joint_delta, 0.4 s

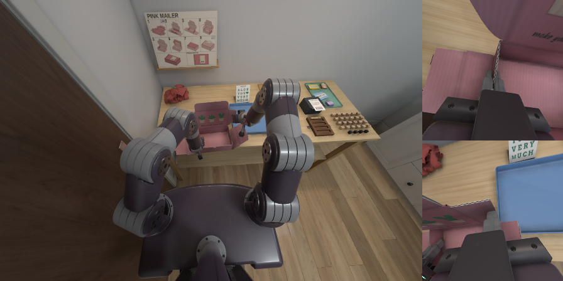R joints 5 36 28 96 -28 -24 20, 581 -194 942, 66 13 -74, 11 -99 -8, 0. L joints -24 44 48 81 33 -33 -7, 506 62 821, 63 4 -78, 5 -100 -1, 7. Torso joints 761. Base. Camera 8 -5 1622, 52 -3 -85, -6 -100 0

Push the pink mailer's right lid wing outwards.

R565414562591539435394500 L501514502488493496504493 B500500500
